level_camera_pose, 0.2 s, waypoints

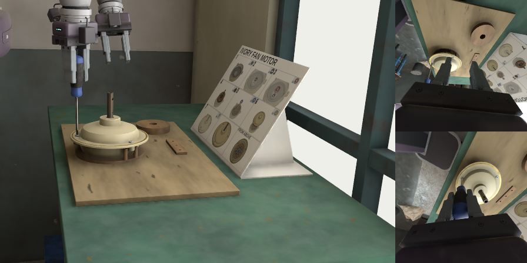R -265 218 1182, 1 100 0, 55 0 84, 27. L -209 209 1442, 20 89 -40, 95 -9 29, 42. Base. Camera 1238, 2 27 96, 100 -6 0
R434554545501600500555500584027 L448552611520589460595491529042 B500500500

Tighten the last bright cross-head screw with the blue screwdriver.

R434555546500600500590500544000 L448552611521589460595491529042 B501499500
